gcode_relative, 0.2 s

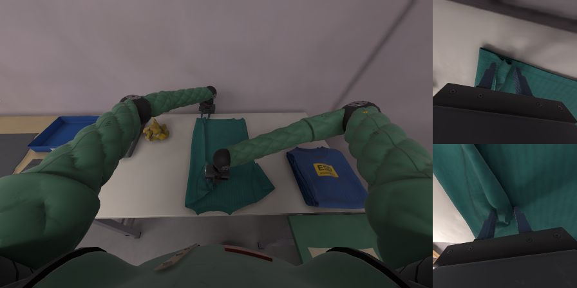R 480 17 35, 0 22 -98, 2 -97 -22, 39. L 998 85 31, 0 22 -98, 2 -98 -22, 38. Base. Head 0 49. Camera 145 -2 724, 65 0 -76, 0 -100 0

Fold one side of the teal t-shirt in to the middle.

T1 G91 G1 X0.2 Y0.8 Z1.6 A-4.8 B0.0 C0.0 S45.4
T2 G91 G1 X-0.2 Y0.1 Z1.7 A-4.8 B0.1 C0.1 S45.4
